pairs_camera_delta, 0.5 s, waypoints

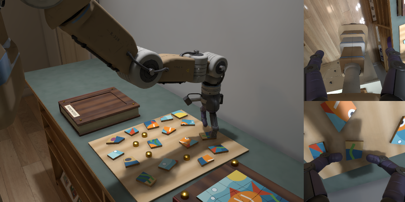R 188 102 967, 3 90 44, -13 -43 89, 45, tips 0 -31 130, 0 30 131. L -501 -105 753, 3 90 44, 96 -14 23, 126, tips 0 75 146, 0 -74 147. Base. Camera 551, -3 -90 -44

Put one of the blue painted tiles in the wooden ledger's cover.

R: position x=+1 y=+24 z=+12 rotation rx=+0.0 ry=-0.1 rz=-0.1 grip=-1 thumb thumb_x=+0 thumb_y=+0 thumb_z=+0 index index_x=+0 index_y=-1 index_z=+0 | L: position x=+0 y=+0 z=+0 rotation rx=+0.1 ry=+0.0 rz=+0.0 | base forward=+0 left=+0 turn_left=+0.0
